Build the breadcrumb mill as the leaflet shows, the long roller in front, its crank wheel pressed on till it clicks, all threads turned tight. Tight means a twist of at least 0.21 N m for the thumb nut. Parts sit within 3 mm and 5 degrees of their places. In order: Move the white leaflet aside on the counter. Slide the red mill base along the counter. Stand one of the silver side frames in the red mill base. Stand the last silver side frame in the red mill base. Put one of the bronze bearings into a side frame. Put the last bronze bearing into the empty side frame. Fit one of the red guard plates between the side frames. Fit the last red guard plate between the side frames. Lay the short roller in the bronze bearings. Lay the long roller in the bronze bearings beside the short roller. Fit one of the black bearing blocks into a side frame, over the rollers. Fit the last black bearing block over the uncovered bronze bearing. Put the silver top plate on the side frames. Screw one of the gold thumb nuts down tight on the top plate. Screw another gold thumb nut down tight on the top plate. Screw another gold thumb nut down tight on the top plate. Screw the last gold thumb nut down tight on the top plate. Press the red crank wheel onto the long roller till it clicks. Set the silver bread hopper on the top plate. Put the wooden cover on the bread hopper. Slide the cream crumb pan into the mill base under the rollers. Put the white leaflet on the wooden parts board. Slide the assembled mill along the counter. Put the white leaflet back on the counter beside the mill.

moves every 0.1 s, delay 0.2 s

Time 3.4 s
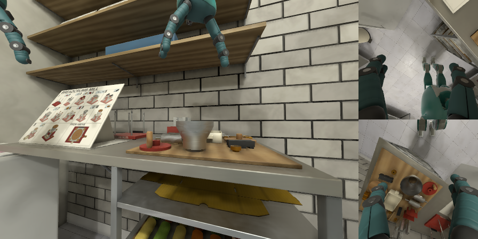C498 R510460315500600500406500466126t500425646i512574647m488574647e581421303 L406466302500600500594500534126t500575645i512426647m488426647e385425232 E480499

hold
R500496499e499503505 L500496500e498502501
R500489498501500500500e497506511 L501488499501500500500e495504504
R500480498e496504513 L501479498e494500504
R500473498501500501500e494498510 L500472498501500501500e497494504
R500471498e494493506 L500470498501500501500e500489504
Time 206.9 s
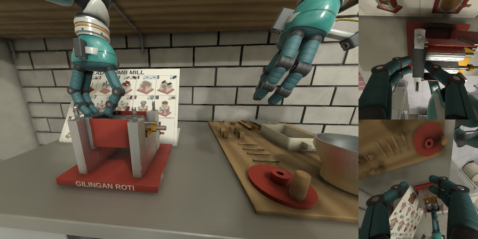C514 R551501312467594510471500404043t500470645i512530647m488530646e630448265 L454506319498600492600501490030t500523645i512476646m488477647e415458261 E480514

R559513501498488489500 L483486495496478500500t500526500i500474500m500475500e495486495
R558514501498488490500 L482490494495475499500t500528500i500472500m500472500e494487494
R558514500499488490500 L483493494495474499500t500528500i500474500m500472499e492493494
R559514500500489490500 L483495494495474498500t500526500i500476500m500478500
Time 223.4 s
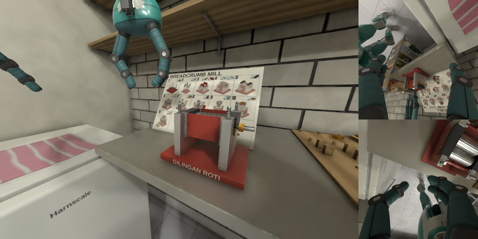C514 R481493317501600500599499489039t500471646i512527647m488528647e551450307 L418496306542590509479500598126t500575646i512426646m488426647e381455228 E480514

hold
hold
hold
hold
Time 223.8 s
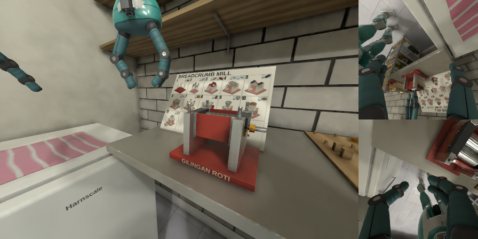C514 R481493317501600500599499489039t500471646i512527647m488528647e552450307 L418496306542590509479500598126t500575646i512426646m488426647e381455228 E480514

R510501500t500494500i500506500m500506500 L508500503
R522502501t500489500i500512500m500511500 L518499506
R535504502500501500500 L527499510500502500500
R544505502500502501500m500507500 L533499512500503500500
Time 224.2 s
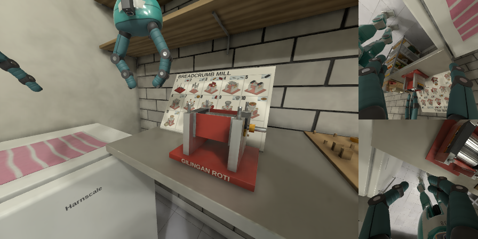C514 R485493317501600500599499489048t500467646i512532647m488532647e556450307 L422496307542590509479500598126t500575646i512426646m488426647e383455230 E480514

R552507502500503501500 L539500514500504500500
R558508502501504501500 L543499515500504500500
R561508502501504501500t500499500 L545499516500505500500
R561507502500504500500 L545499516500506500500
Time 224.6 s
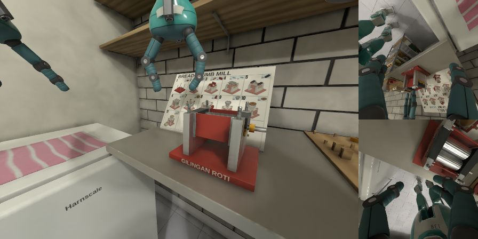C514 R503495318500600501599500485061t500461646i512539647m488538647e578452306 L435496312542590507484500599126t500575646i512426646m488426647e389455239 E480514

R561508502500505500500 L545500516500506500500
R561508502501505501500 L544500516501505500500
R561508502501505501500 L543500515501505500500
R560507502501505501500 L541499514500505500500
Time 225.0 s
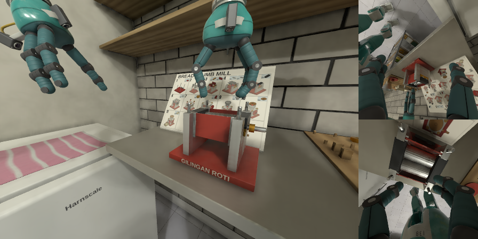C514 R533499319499600504597502478062t500460646i512539647m488539647e604454296 L457495319543590503493500600126t500575646i512426646m488426647e401455251 E480514

R560508502501505501500 L535500512500504500500
R561508502501506501500 L529500511501503500500
R560508502501506501500 L521500508
R560508501501505501500 L515501505500501500500
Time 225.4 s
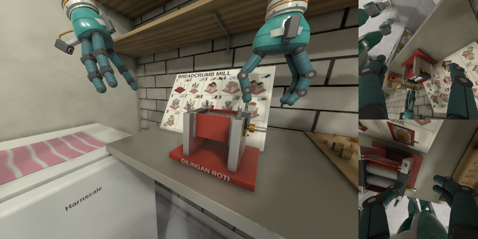C514 R556502320497600506596504471062t500460646i512539647m488539647e623452277 L471495324542591500499500600126t500575646i512426646m488426647e413455259 E480514

R560508501501505501500 L507501503
R561508502502506500500
R561508502502506500500
R560508502502506501500e508492466
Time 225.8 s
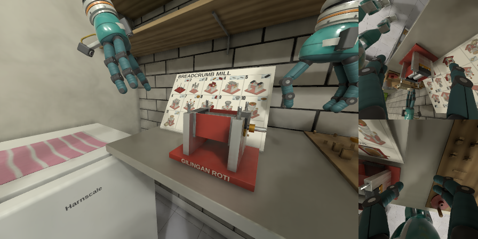C514 R585506321497600509593506463062t500460646i512539647m488539647e633446257 L476495326542591500500500600126t500575646i512426646m488426647e417455261 E480514

R560508502502506501500
R560508502502506501500
R560508502501505500500
R560508502502505500500
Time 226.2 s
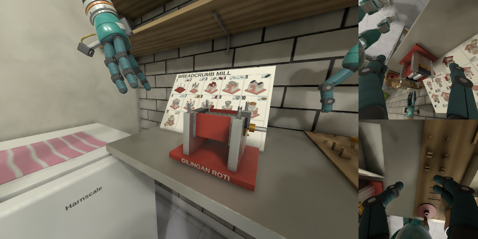C514 R608509322496599511589508456062t500460646i512539647m488539647e635442245 L476495326543591500500500600126t500575646i512426646m488426647e417455261 E480514

R560508502502505500500
R561508502502505500500
R560508503502505500500e502506503
R560508503501505500500e502508508
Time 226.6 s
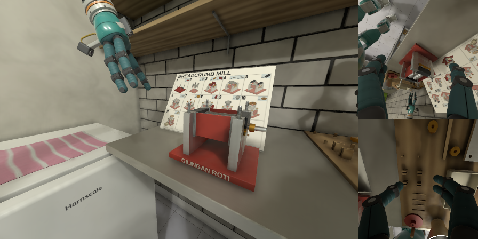C514 R634512323497599514586510450062t500460646i512539647m488539647e635441242 L476495326543591500500500600126t500575646i512426646m488426647e417455261 E480514

R558508503501504500500e501508513
R557508502502504500500e500509517
R550507502
R541505502501502499500
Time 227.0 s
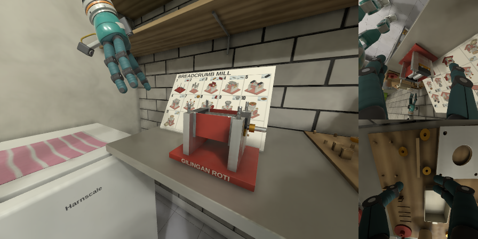C514 R663516324497599516582512443062t500460646i512539647m488539647e636445247 L476495326542591500500500600126t500575646i512426646m488426647e417455261 E480514

R530503502501502499500 L500498500
R520503501
R510502500
hold
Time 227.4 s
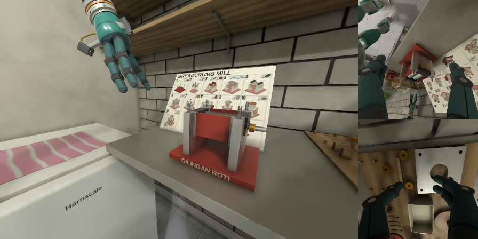C514 R676518324497598517580513442062t500460646i512539647m488539647e635449255 L476495326542591500500500600126t500575646i512426646m488426647e417455261 E480514

hold
hold
hold
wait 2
R499508501500500499500
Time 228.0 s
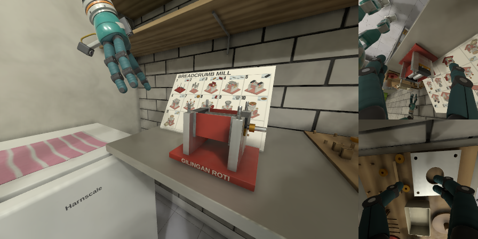C514 R678518324498598518580512442062t500460646i512539647m488539647e635449255 L476495326542591500500500600126t500575646i512426646m488426647e417455261 E480514

R499517501
R498524501501500499500
R499526501501500499500
R500524500
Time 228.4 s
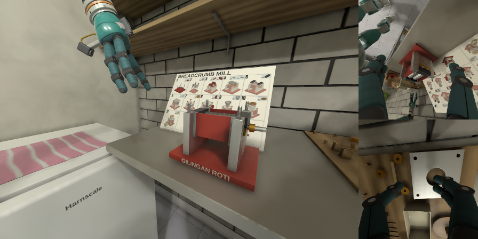C514 R677526325499598518581511442062t500460646i512539647m488539647e635450256 L476495326543591500500500600126t500575646i512426646m488426647e417455261 E480514

R500521500500499499500
R500516500
R500512500
R500507499
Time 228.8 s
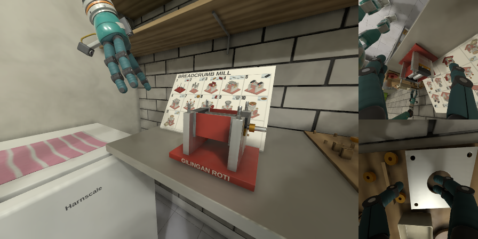C514 R677533325500598518581511443062t500460646i512539647m488539647e635452258 L476495326542591500500500600126t500575646i512426646m488426647e417455261 E480514

hold
R500500500
hold
Rt500504500i500496500m500496500
Rt500505500i500495500m500495500
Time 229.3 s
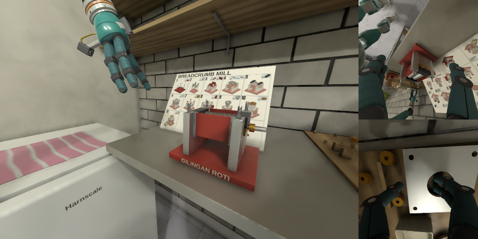C514 R677535325500598518581511443061t500461646i512539647m488538647e635452258 L476495326542591500500500600126t500575646i512426646m488426647e417455261 E480514

Rt500505500m500495500
Rt500505500i500495500m500495500
Rt500505500i500494500m500495500
Rt500505500i500494500m500495500
Rt500506500i500494500m500495500
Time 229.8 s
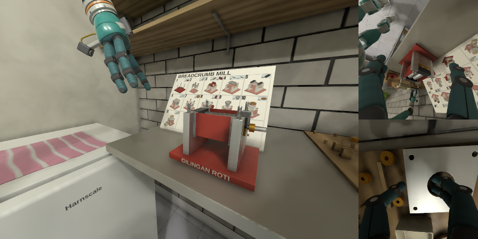C514 R677535325500598518581511443050t500466646i512533647m488533647e635452259 L476495326542591500500500600126t500575646i512426646m488426647e417455261 E480514

Rt500501500i500494500m500495500
Ri500494500m500495500
Ri500494500m500495500
Ri500499499m500495500
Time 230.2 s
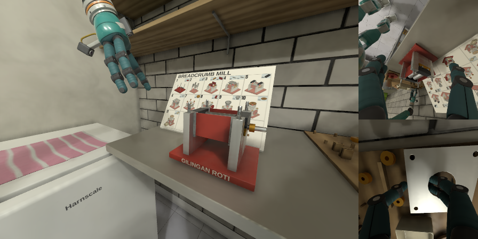C514 R677535325500598518581511443040t500469646i512527647m488527647e635452258 L476495326542591500500500600126t500575646i512426646m488426647e417455261 E480514

Rt500508498i500494498m500496499
Rt500522493i500485495m500487496
Rt500533487i500476491m500478492
R500498500t500534485i500473490m500475490
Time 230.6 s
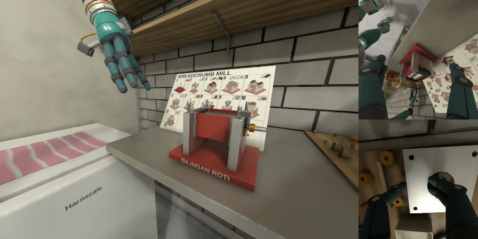C514 R677535325500598518581511443037t500470645i512525647m488525647e635452259 L476495326542591500500500600126t500575646i512426646m488426647e417455261 E480514

R500490500t500534485i500472489m500474490
R498480500
R489472501
R478467501t500532486m500473489
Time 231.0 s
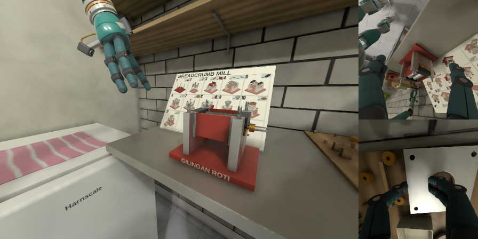C514 R676530325500598518581511443035t500473645i512525647m488525647e635451257 L476495326542591500500500600126t500575646i512426646m488426647e416455261 E480514

R465468502
R454472503499500499500
R447478504e502492482
R445481503499500499500
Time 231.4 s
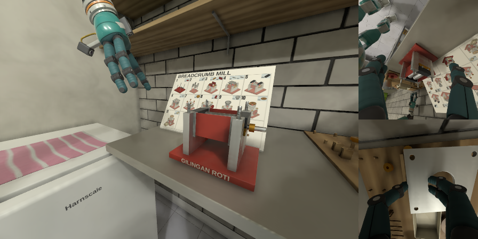C514 R660518326500598518581510443035t500472645i512525647m488525647e635445248 L476495326542591500500500600126t500575646i512426646m488426647e417455261 E480514

R445483503499500499500
R445484503498500499500
R443484504498500499500
R443484504499500499500
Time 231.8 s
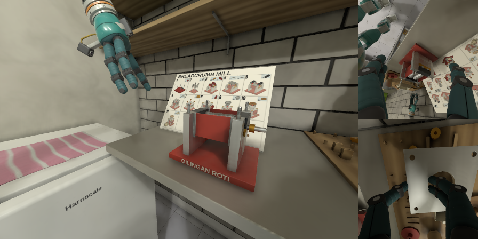C514 R639512327502598517581509443035t500472645i512525647m488525647e636443244 L476496326542591500500500600126t500575646i512426646m488426647e417455261 E480514

R444485504499500499500
R444485504499500499500
R443487504499500499500
R442488504499500499500
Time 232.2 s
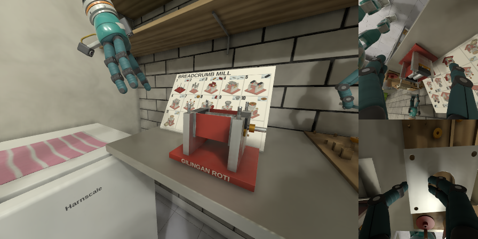C514 R615505329503599516581507442035t500472645i512525647m488525647e635443249 L476495326542591500500500600126t500575646i512426646m488426647e417455261 E480514

R442489504499500498500
R443489504
R443490504499500499500
R442492504498500499500e479510543 Le500499500
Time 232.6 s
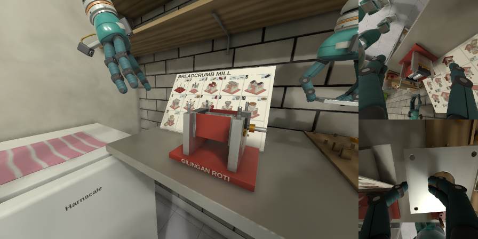C514 R587500331504599515581505442035t500472645i512525647m488525647e631447262 L476495326542591500500500600126t500575646i512426646m488426647e417455261 E480514

R441494504
R442494504499499498500
R442495504
R442495504499500498500
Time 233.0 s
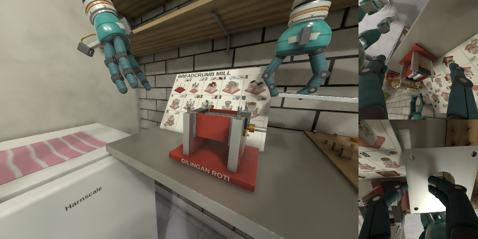C514 R565498332505599513582503442035t500472645i512525647m488525647e621451280 L476495326542591500500500600126t500575646i512426646m488426647e417454261 E480514

R442496503
R442497504
R444497503500500499500
R447497503e453498523
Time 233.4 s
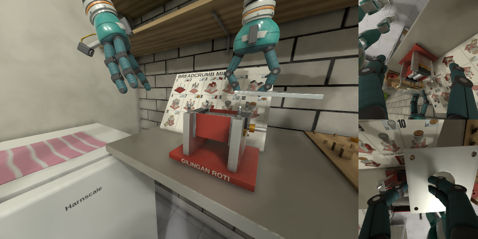C514 R537497334507599512581502442035t500472645i512525647m488525647e602454297 L476495326542591500500500600126t500575646i512426646m488426647e417455261 E480514

R454498503e458497516
R463499502e466494510
R476501501e478493505
R486506500e487496503
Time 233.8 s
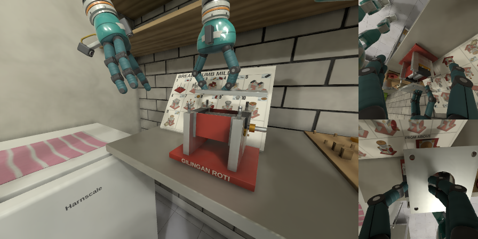C514 R518497335507599512582501442035t500472645i512525647m488525647e584453304 L476495326542591500500500600126t500575646i512426646m488426647e417454260 E480514

R494504500500500499500e494498501
Re498498500
hold
hold
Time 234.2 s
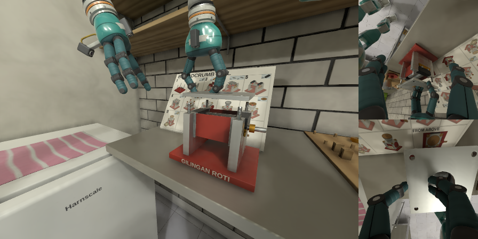C514 R516498335508599512581501442035t500472645i512525647m488525647e581452305 L476496326543591500500500600126t500575646i512426646m488426647e417454261 E480514

hold
hold
hold
R500500499498500499500
R498501498497500499500
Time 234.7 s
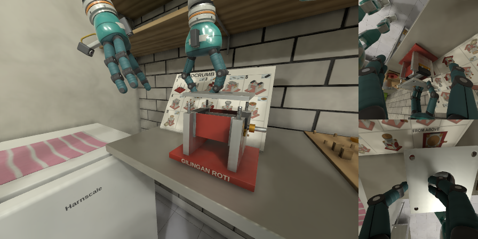C514 R516498335507599512582501442035t500472645i512525647m488525647e581452305 L476495326542591500500500600126t500575646i512426646m488426647e417455261 E480514

R497503497496500498500
R498502497
R499501498498500499500t500532487m500472488
R500501499
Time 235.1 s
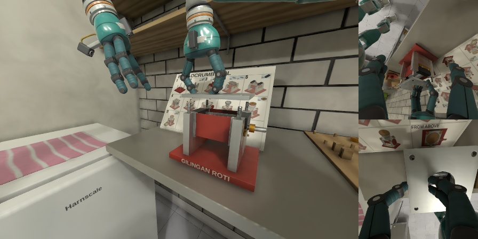C514 R515499334509599508582497442035t500472645i512525647m488525647e579453306 L476495326542591500500500600126t500575646i512426646m488426647e417455261 E480514

R500503500
R500504500
R500504500
R500504500
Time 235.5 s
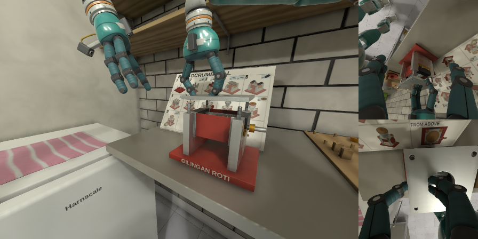C514 R515501334509599507582497442035t500472645i512525647m488525647e579453306 L476495326542591500500500600126t500575646i512426646m488426647e417455261 E480514

R500504499
R500504499
R500504500
R500504500
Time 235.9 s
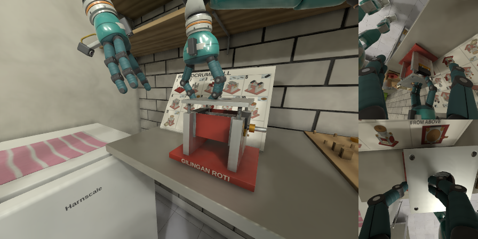C514 R515503334509599507582497442035t500472645i512525647m488525647e579454306 L476495326542591500500500600126t500575646i512426646m488426647e417455261 E480514

R500505500
R500504500
R500504500
R500504499
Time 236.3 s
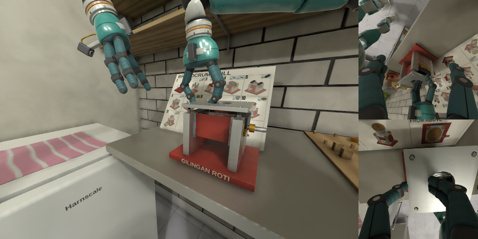C514 R515506334509599507582497442035t500472645i512525647m488525647e580456306 L476495326542591500500500600126t500575646i512426646m488426647e417455261 E480514

R500504499
R500504500
R500505500
R500504500
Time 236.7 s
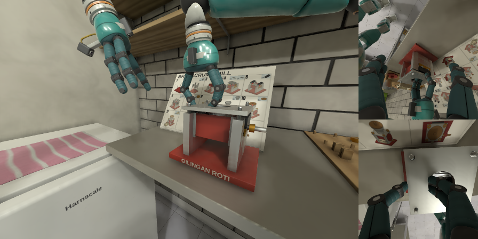C514 R515508334509599507582497442035t500472645i512525647m488525646e580457306 L476495326542591500500500600126t500575646i512426646m488426647e417455261 E480514

hold
hold
R500501500500500500500t500517495i500485496m500485495
Rt500501500i500499500m500499500
Rt500498500i500501500m500501500
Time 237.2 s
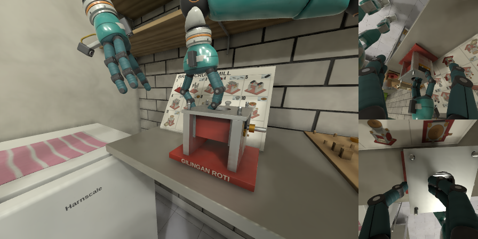C514 R515509334509599507582497442035t500472645i512525647m488525647e580457307 L476495326542591500500500600126t500575646i512426646m488426647e417455261 E480514

R500500500t500497500i500502500m500502500
Rt500497500i500503500m500503500
R500500500t500493500i500510500m500509500
Rt500492500m500509499
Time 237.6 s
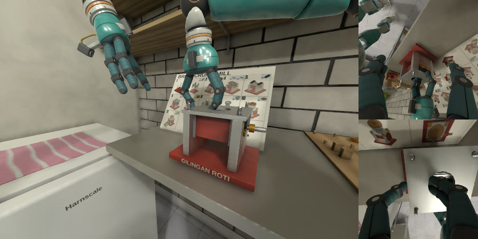C514 R515509334509599507582497442041t500469645i512527647m488527647e580457307 L476496326543591500500500600126t500575646i512426646m488426647e417455261 E480514

Rt500495501m500507500
hold
hold
hold
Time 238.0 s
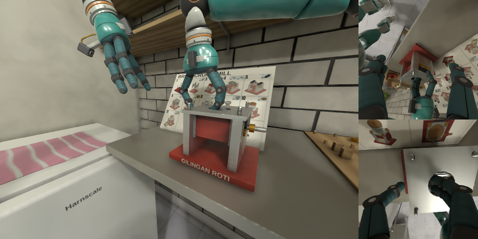C514 R515509334509599507582497442057t500462646i512536647m488536647e580457307 L476495326542591500500500600126t500575646i512426646m488426647e417455261 E480514

hold
R501495500
R501484500
R511477499500502500500
R528478498500506501500
R546484497499510501500
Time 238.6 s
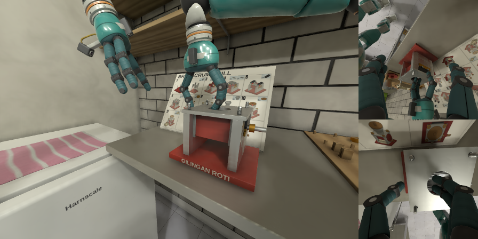C514 R516504334509599507581497442057t500462646i512537647m488536647e581455306 L476495326542591500500500600126t500575646i512426646m488426647e417455261 E480514

R558492496499513501500
R563498495499515501500
R564500495499517501500
R563500495499519501500e546494466
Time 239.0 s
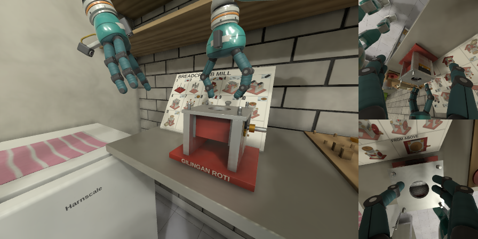C514 R536499332508599506571498430057t500462646i512537647m488536647e601452297 L476495326543590500500500600126t500575646i512426646m488426647e417455261 E480514

R563501495499520501500e542493463
R563503495499520502500e538494461
R563504495499520502500
R563506495499521502500
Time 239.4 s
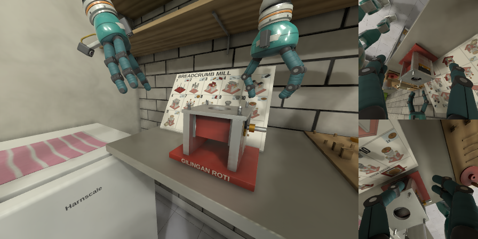C514 R567499330507600502546499411057t500462646i512537647m488536647e620450281 L476495326543590500500500600126t500575646i512426646m488426647e417455261 E480514

R563508495499522501500
R563509495500522501500
R562511495500521501500
R562512495500521502500
